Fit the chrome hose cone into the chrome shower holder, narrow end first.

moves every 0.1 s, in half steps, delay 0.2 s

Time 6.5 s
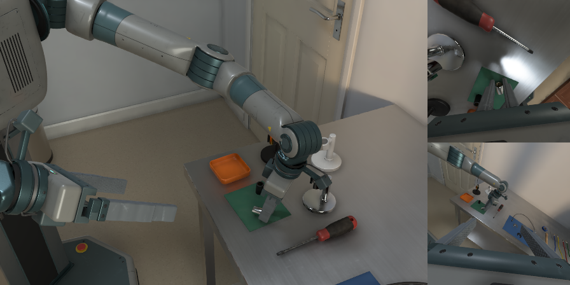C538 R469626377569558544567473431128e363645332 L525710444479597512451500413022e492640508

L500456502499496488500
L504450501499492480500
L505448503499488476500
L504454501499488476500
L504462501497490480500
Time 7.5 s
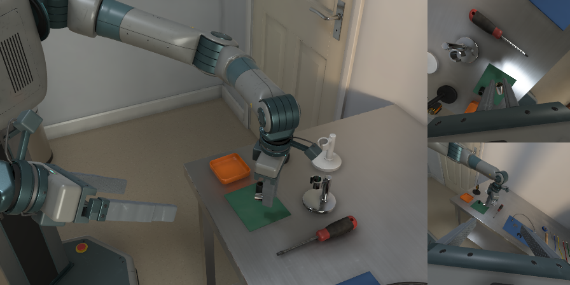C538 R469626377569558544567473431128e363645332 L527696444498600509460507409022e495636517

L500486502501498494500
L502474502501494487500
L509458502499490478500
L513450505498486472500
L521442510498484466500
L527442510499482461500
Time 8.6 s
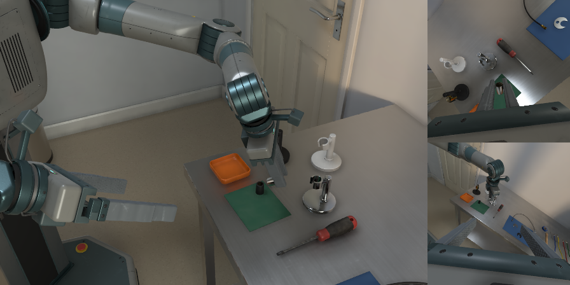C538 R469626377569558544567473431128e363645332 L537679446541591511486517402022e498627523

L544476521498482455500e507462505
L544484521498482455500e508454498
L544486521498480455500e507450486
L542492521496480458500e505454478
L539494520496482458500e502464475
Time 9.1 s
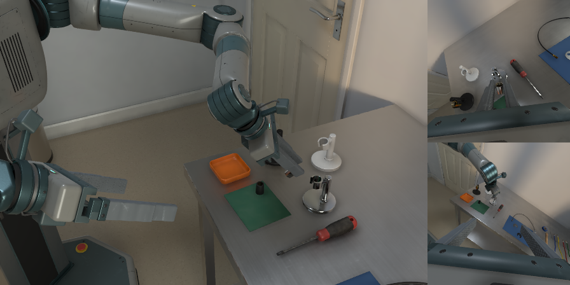C538 R469626378569558544567473431128e363645332 L546676450565575516505517402022e500619524

L537498520498482457500e500468463
L535502519498482457500e497472451
L531504518498480455500e494478438
L526506517496480458500e491484432
L518506514497482462500e488496431
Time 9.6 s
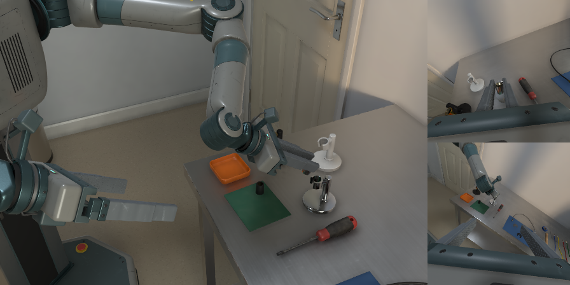C538 R469626378569558544567473431128e363645332 L555676454584548527525509404022e500612516

L513504511498486466500e487500435
L506508509499490476500e488506449
L504508507498494484500e491508459
L501504506498496492500e494504475
hold
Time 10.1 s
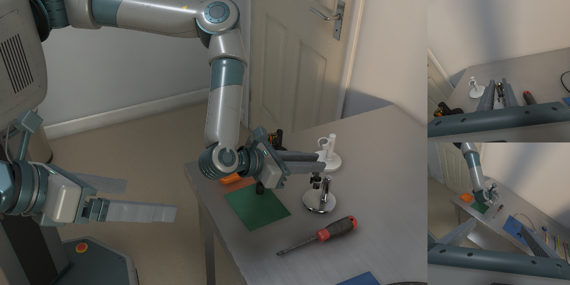C538 R469626377569558544567473431128e363645332 L558678456589531534535502406022e497611505

hold
L500498502
hold
hold
hold
L498500502
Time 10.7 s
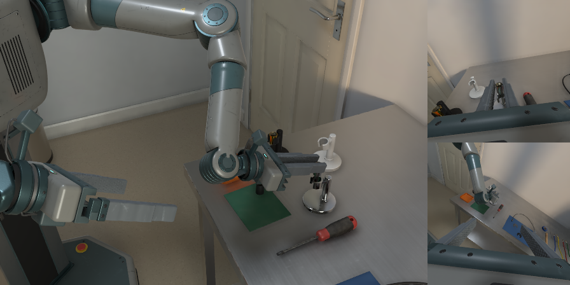C538 R469626377569558544567473431128e363645332 L558678456589530534536501407022e497611504

L499504504
L499506504500500498500
L501508504
L500510502
L498512502
L498512502
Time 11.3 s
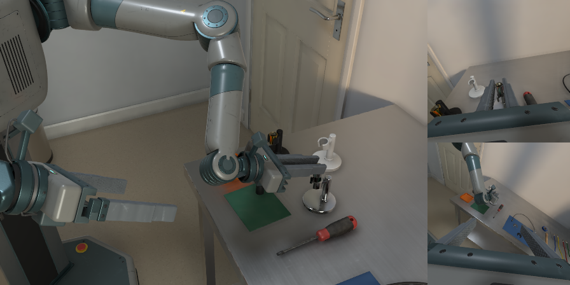C538 R469626377569558544567473431128e363645332 L558680456589529534536500407022e497612503

L498512502
L498510502
L498510502
L498510502
L498512502
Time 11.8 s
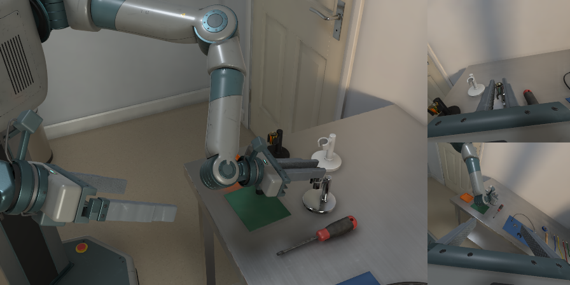C538 R469626377569558544567473431128e363645332 L558683456589529534536500407022e497614503

L498512502
L498512502
L498512502
L498510502
L498506502
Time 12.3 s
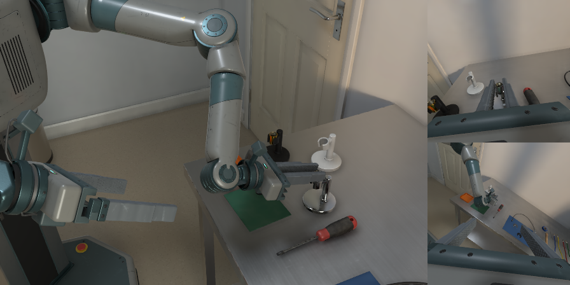C538 R469626377569558544567473431128e363645332 L558686456589529534536500407022e496616502

L498502502
hold
hold
hold
L498498502500500500510
L498498502500500500509
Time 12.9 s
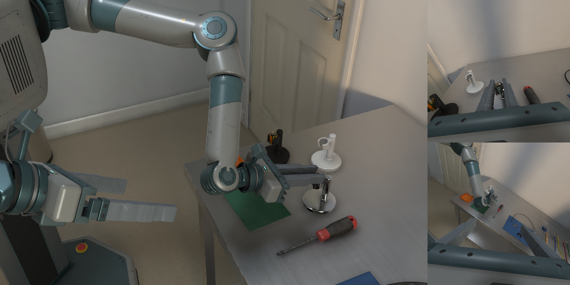C538 R469626377569558544567473431128e363645332 L558687456589529534536500407022e496617502

hold
L498498502
L498496502
L498490502
L498486502
L498486502
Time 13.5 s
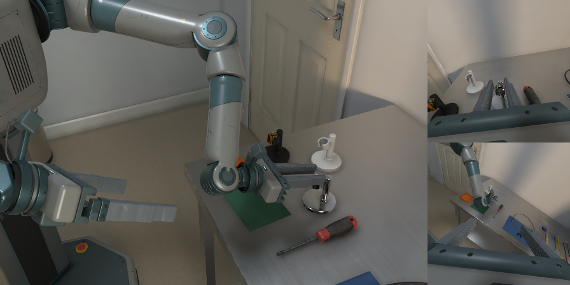C538 R469626377569558544567473431128e363645332 L558686456589529534536501407031e496617502

hold
hold
hold
L498498502500500500484
hold
hold
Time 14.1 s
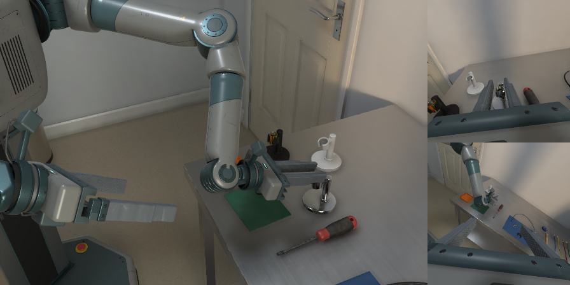C538 R469626377569558544567473431128e363645332 L558685456589529534536501407031e496616502

hold
L498502502
L498506502
L499512504
L499516504
L498514502
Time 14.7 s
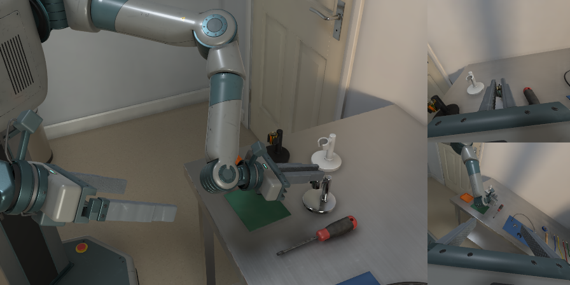C538 R469626377569558544567473431128e363645332 L558686456589529534536501407015e496617502

L498512502500500500500
hold
hold
hold
hold
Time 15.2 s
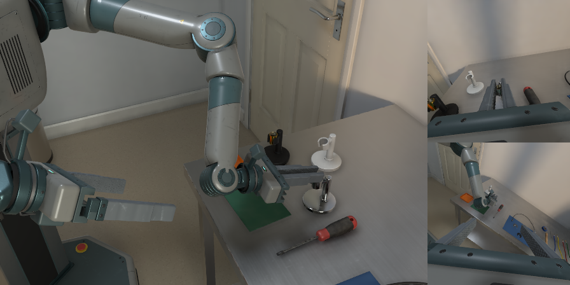C538 R469626377569558544567473431128e363645332 L558687456590527535536500407015e496618501

L498498502
L494484501
L485460497
L472434492498500500538
L449418483e501444485
Re502502502 L429416475500500500540e492426467
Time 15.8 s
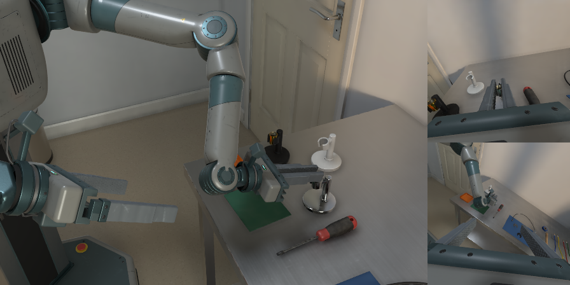C538 R470626377569558544567473431128e363645332 L557683455590529534535501406015e497614503

Re502498502 L422424473500498500539e488430458
L426436474502498500540e483438453
L440458481500498500538e485460460
L456472486e489482472
L474484494e494492485
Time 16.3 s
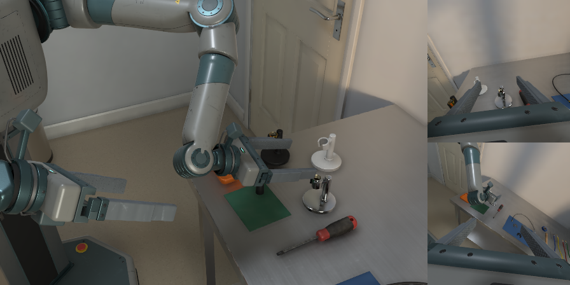C538 R469626377569558544567473431128e363646332 L542668450590529534535500406117e494600496

Le498504492
hold
hold
hold
hold
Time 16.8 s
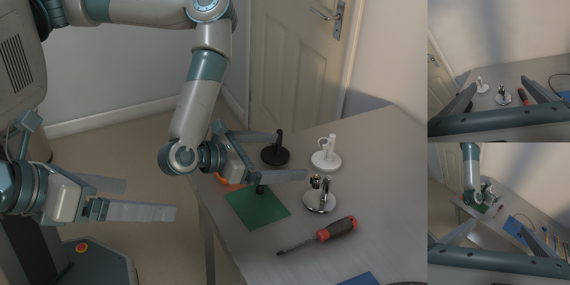C538 R469626377569558544567473431128e363645332 L538665448589529534536500407128e494599494

hold
hold
hold
hold
hold
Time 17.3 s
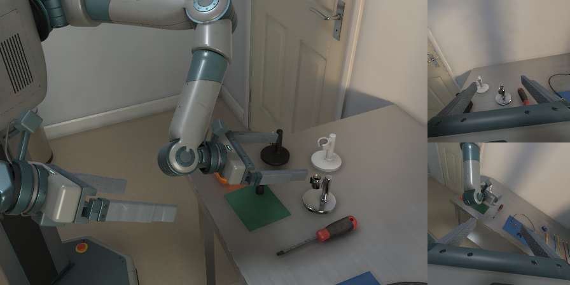C538 R469626377569558544567473431128e363645332 L538665448589529534536500407128e494599494

hold
hold
hold
hold
hold
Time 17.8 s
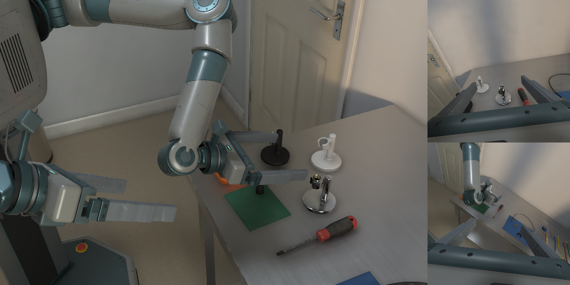C538 R469626377569558544567473431128e363645332 L538665448589529534536500407128e494599494

done
